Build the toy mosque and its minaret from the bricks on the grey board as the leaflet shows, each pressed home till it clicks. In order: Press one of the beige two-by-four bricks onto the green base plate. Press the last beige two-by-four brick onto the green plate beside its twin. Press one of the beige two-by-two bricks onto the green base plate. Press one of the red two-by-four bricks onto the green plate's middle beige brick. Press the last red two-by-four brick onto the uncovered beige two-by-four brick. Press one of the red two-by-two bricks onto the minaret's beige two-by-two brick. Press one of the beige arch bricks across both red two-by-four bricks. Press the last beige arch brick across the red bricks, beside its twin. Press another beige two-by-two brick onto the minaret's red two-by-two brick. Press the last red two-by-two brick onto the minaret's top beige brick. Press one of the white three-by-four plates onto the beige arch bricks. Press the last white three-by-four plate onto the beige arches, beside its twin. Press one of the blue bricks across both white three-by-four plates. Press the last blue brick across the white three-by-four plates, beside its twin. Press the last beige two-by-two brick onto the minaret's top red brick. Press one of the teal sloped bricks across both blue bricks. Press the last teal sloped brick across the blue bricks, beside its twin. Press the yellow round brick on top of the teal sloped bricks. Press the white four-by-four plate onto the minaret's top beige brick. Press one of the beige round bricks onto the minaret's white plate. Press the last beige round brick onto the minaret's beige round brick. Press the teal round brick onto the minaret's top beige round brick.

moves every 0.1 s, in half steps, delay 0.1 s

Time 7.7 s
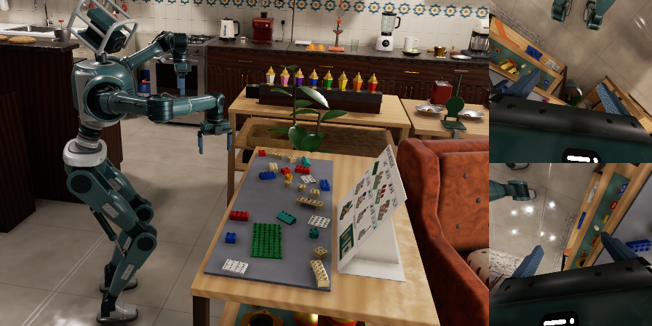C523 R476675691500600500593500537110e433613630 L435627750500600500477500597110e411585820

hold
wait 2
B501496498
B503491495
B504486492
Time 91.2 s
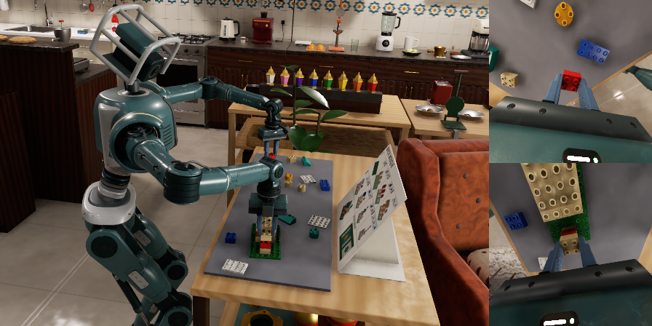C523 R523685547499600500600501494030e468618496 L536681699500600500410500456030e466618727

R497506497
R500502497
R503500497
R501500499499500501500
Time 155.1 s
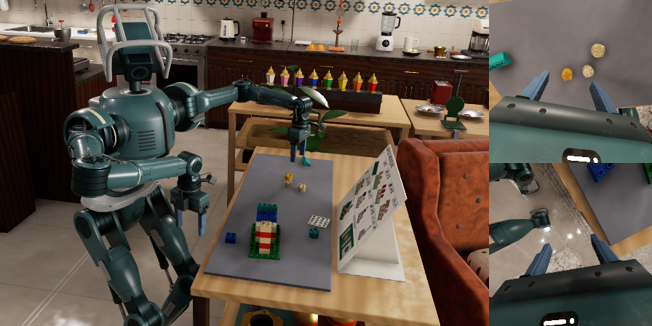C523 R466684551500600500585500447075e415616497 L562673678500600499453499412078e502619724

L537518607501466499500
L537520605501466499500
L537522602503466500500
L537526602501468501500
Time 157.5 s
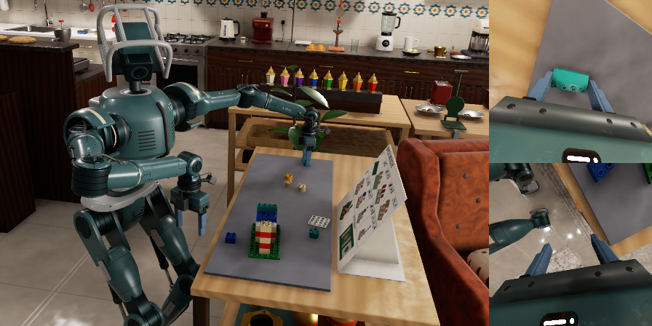C523 R466684551500600500585500447075e415616497 L578697724500600500504500400063e505624721

hold
hold
L500494497
L495472482500504500500
L487448461500512500500
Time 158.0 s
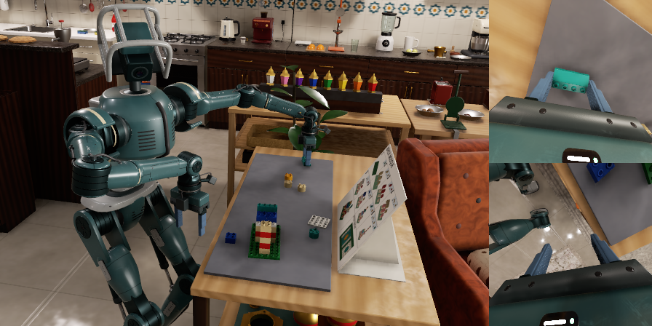C523 R466684551500600500585500447075e415616497 L578696723500600500504500400062e504623721

L478442436500520500500
L471446413499526501500
L468456402499530501500
L466462395499532501500
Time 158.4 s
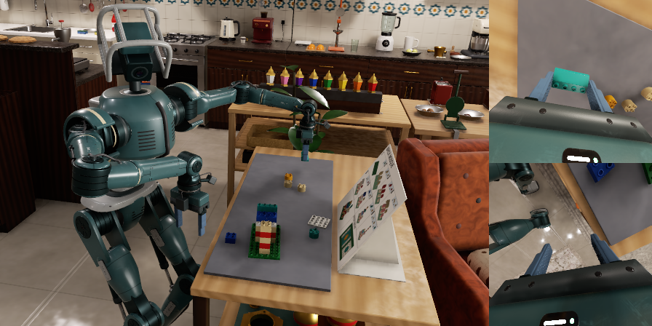C523 R466684551500600500585500447075e415616497 L573684708500600500488500401062e500621726

L466468398500530500500
L466470395500532500500
L464474394499532501500
L464476394499532501500
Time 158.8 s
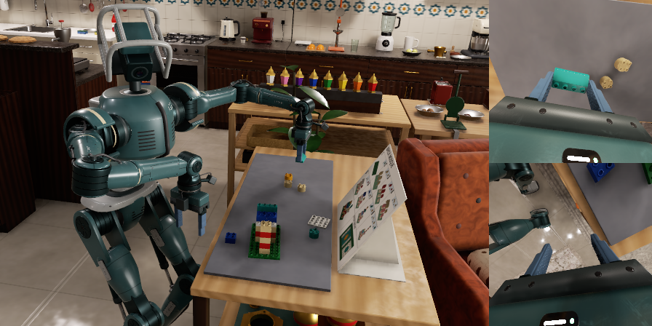C523 R466684551500600500585500447075e415616497 L565677686500600500465500406062e500620726

L465480397499532501500
Re499500501 L464480394499532501500e533488468
L464480394499532501500
L464480394500532500500
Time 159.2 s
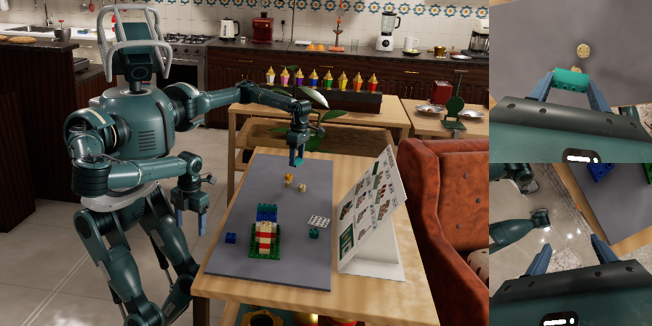C523 R466684551500600500585500447075e415616497 L558673664500600500444500417062e506619720

L463484395500532500500
L464484394499532501500
L466484392499534501500
L464486394500534500500
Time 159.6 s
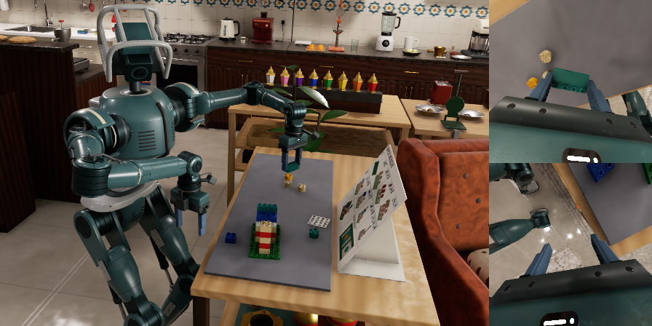C523 R466684551500600500585500447075e415616497 L550669641500600500425500433062e514617709

L464486394500532500500
L464486394499532501500e533482417
L464488394499532501500
L466488392499532499500
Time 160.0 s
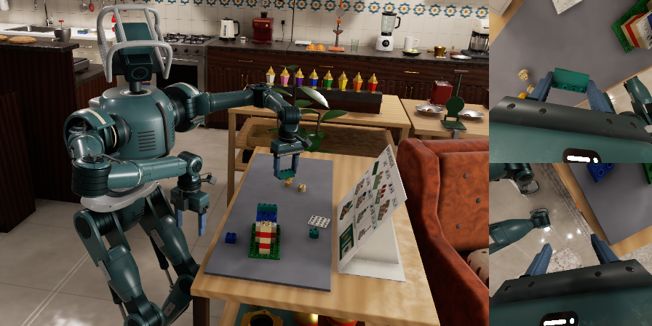C523 R466684551500600500585500447075e415616497 L542666618499600500411499454062e522615693

L466488392499532499500
L464488394500532500500
L464490394499532501500
L464492391499532501500
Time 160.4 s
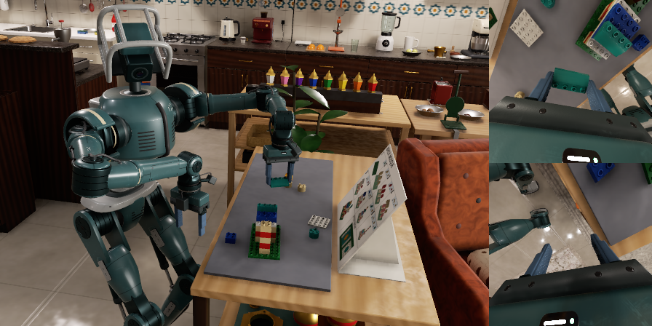C523 R466684551500600500585500447075e415616497 L535663595499600501403500476062e527613672

L466492392499532499500
L464496394499532499500
L469510409499528499500
L477524427499522499500
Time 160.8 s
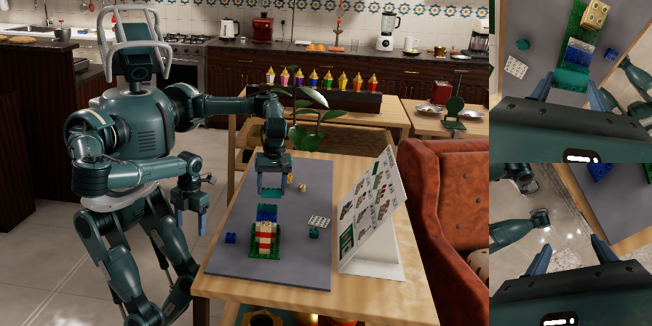C523 R466684551500600500585500447075e415616497 L527662572499600501400499500062e525612649

L487540458500514500500
L497546486
L501530501
L500512503
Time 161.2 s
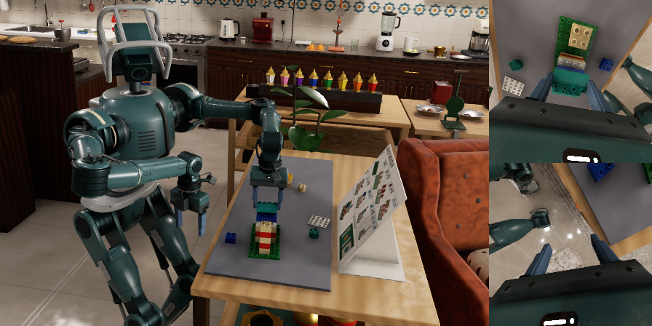C523 R466684551500600500585500447075e415616497 L525670564500600501400499508062e522616639

hold
L500500500
hold
L500504506499500499500
L500510508497500497500
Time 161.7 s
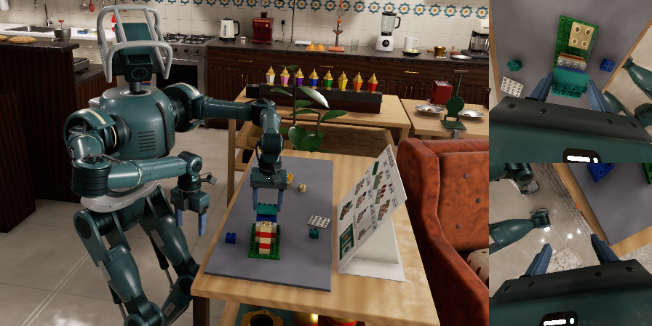C523 R466684551500600500585500447075e415616497 L525671564500600501400500508062e522617639

L500516508
L500516503
L503510503
L504506504
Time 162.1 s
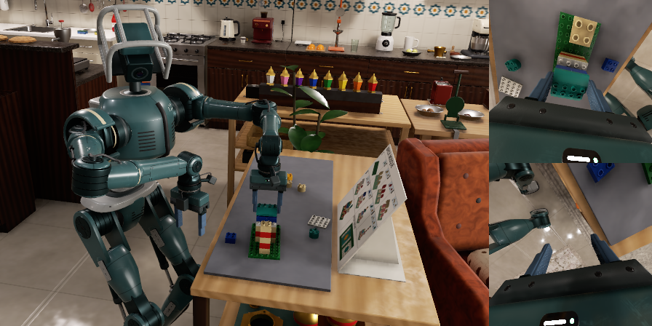C523 R466684551500600500585500447075e415616497 L525673566501600500400501508062e523618642

L502504507
L496502504
L497502500
L500506497
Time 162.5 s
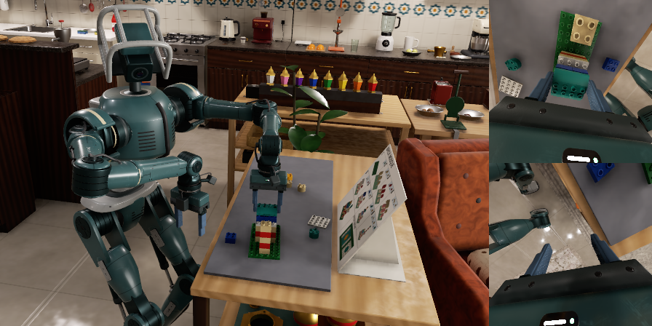C523 R466684551500600500585500447075e415616497 L525673566501600499400501508062e523618642

L500524497
L499542499
L499546499
hold
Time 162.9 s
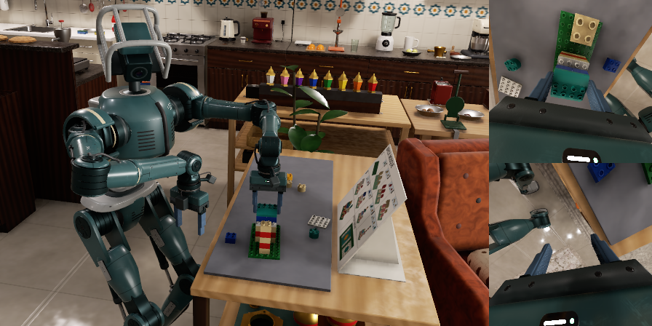C523 R465683551500600500585500447075e415616497 L525674566501600499400501508062e523618642

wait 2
L500522500
L500504500501500501513
L500500500
hold
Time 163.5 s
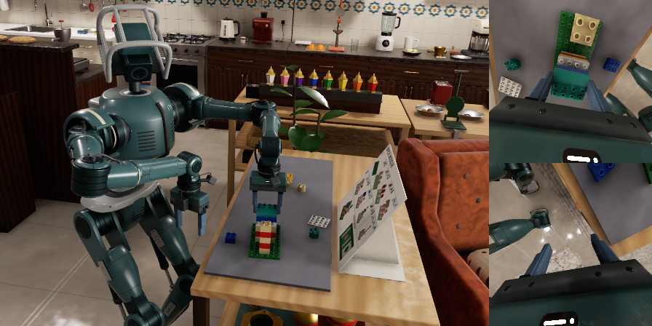C523 R465684551500600500585500447075e415616497 L525674566501600500400501508062e523618642

hold
L500494500
L500466500
L503440508
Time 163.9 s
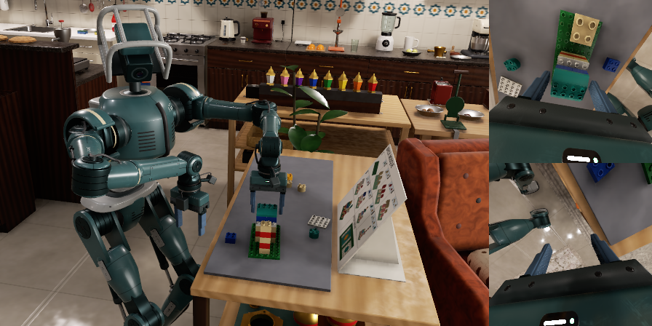C523 R466684551500600500585500447075e414616497 L525674566501600500400501508075e523618642

L512452546e512470546
L522482585500500500471
L528500605
L527506606500502500500
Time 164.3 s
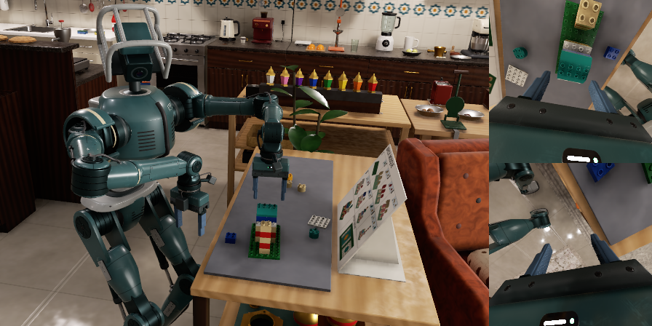C523 R466684551500600500585500447075e415615497 L527665576501600500400501508070e525613651

L526506608501502501500
L526508608
L526510608
L529510608
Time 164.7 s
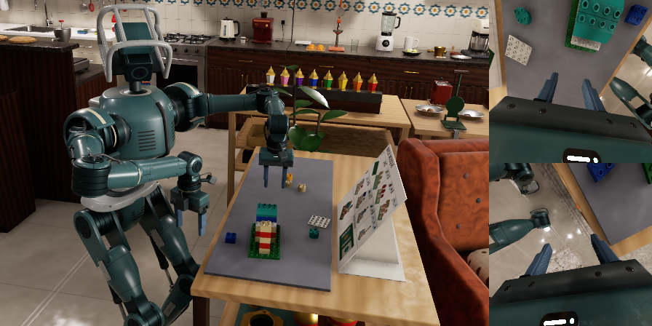C523 R466684551500600500585500447075e415616497 L533667599501600500400501509046e527615674

L527510606501502501500
L527512606
L527514606e463502591
L526514605
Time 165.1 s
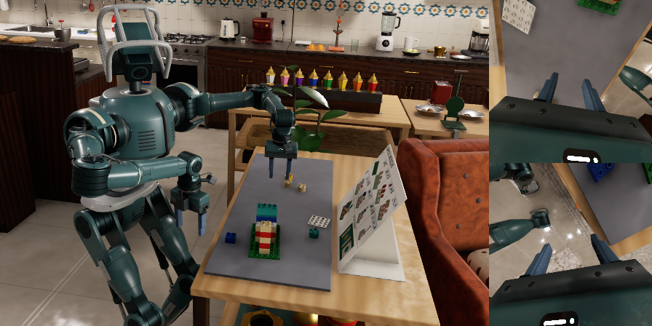C523 R466684551500600500585500447075e415616497 L539669622500600500400500510046e522617696

L527516606
L527518606500502500500
L527520604
L527520604
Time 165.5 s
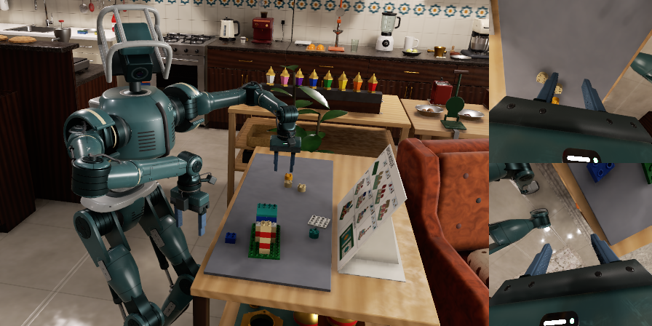C523 R466684551500600500585500447075e414616497 L545673645500600499401500510046e512619713

L526524605503500500500
L527528604
L524536595
L520542584
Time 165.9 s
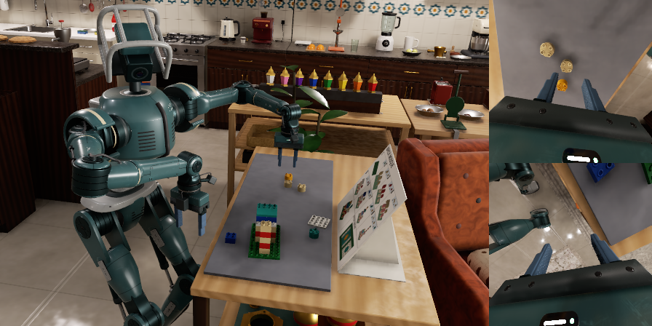C523 R466684551500600500585500447075e414616497 L550678667500600500401500511046e501621725

L515546557500502500500
L507542528
L503526508
hold
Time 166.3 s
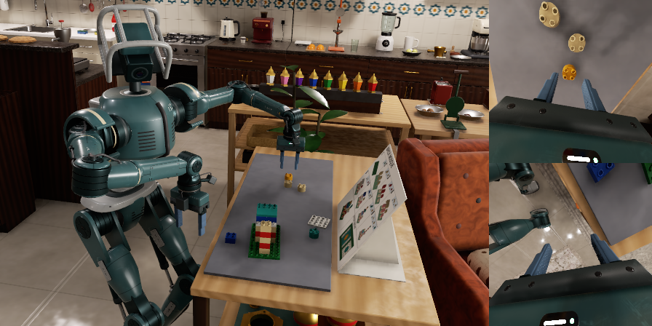C523 R466684551500600500585500447075e415616497 L554687680500600500401500512046e496621728

hold
L499500499
L500504500
L503522500
L503540500
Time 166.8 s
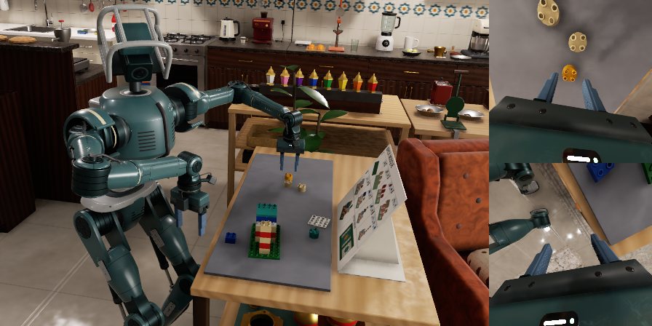C523 R466684551500600500585500447075e415616497 L554688680500600500401500512046e497622728

L501542499
L500534500
L500518500
hold
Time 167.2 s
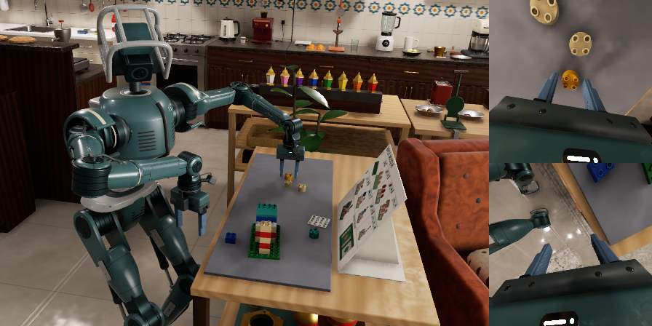C523 R466684551500600500585500447075e415616497 L554696680500600500401500512046e498622727

hold
L500500500500500500473
hold
hold
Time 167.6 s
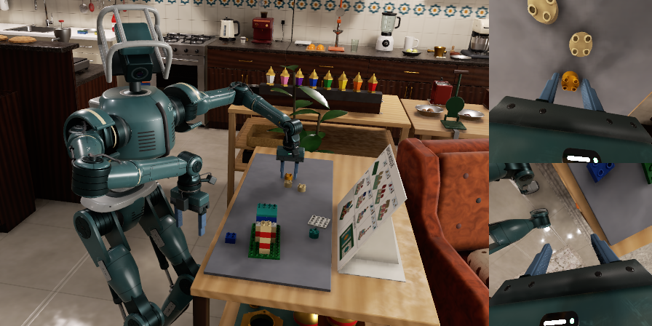C523 R466684551500600500585500447075e415616497 L554697680500600500401500512038e498623727

hold
hold
hold
L500496500
L501474499
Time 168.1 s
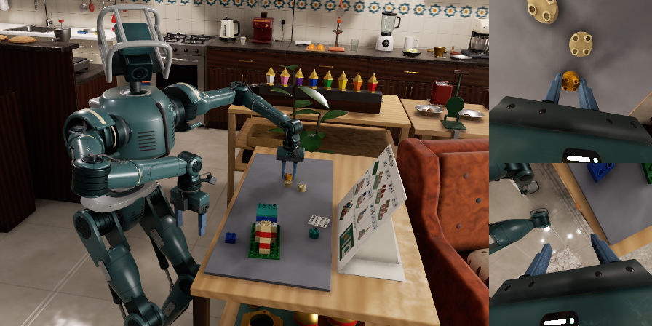C523 R466684551500600500585500447075e415616497 L554697680500600500401500512030e498623727

L501450499
L500446500
L499456501
L500474500
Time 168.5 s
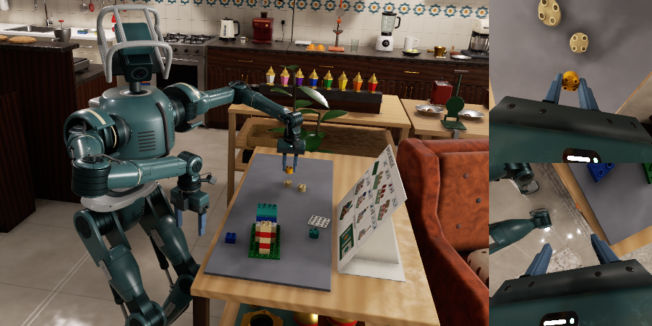C523 R466684551500600500585500447075e415616497 L554688680500600500401500512030e497622728

hold
hold
hold
B501498500
B503491500
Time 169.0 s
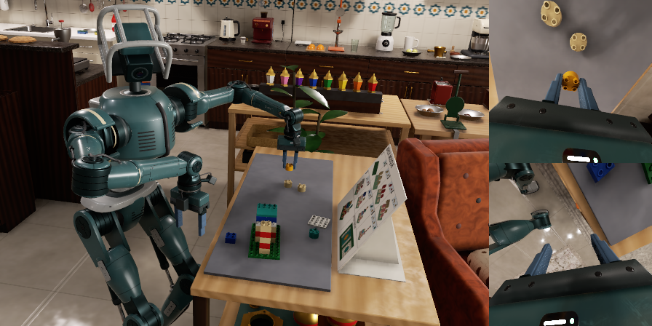C523 R466684551500600500585500447075e415616497 L554686680500600500401500512030e497621728

B505483501
B507476501
B508474501
B508475501
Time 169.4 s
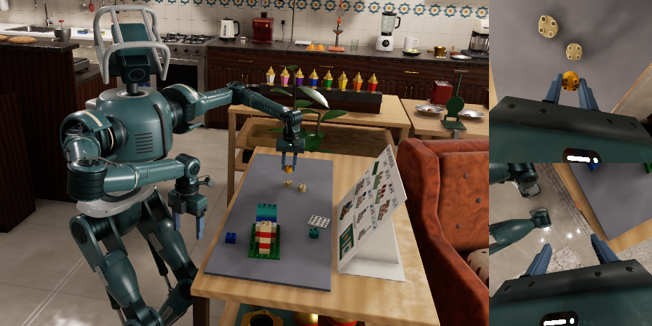C523 R464684545500600500585500447075e413616490 L552686674500600500401500511030e495621722

B506481501
B503491500
hold
hold
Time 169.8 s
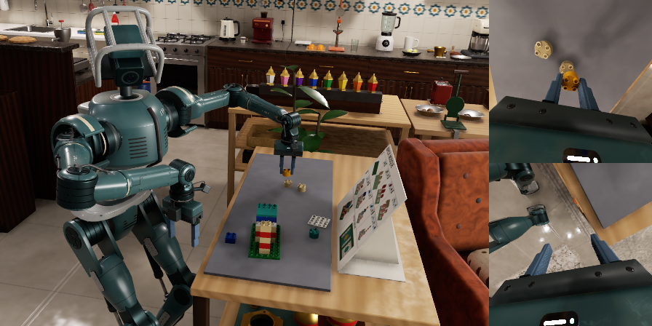C523 R462684536500600500585500447075e411616482 L550686666500600500401500511030e492621714

hold
L500498500
hold
hold
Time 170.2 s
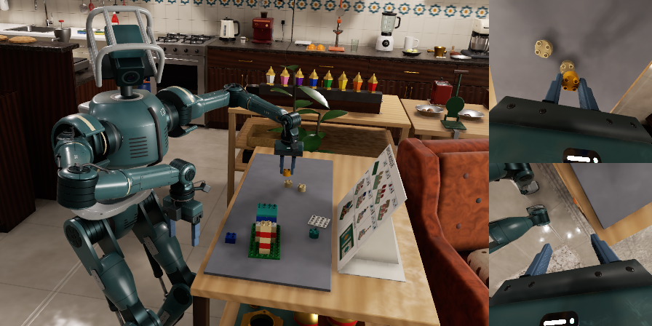C523 R462684537500600500585500447075e411616483 L550686667500600500401500511030e493621714

hold
L495478479
L488456457
L483450430
L477460413
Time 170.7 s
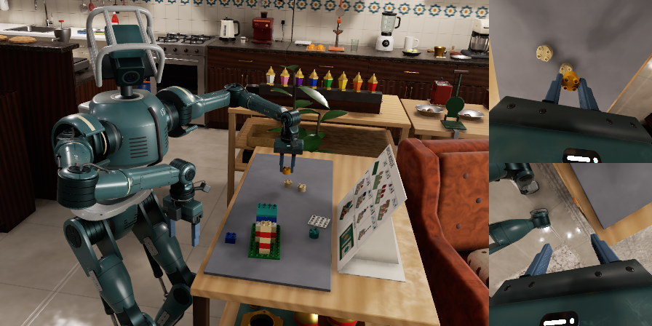C523 R462684537500600500585500447075e411616482 L549681662500600500401500511030e494621713

L473468402
L473472399500502500500
L473476399
L473480399
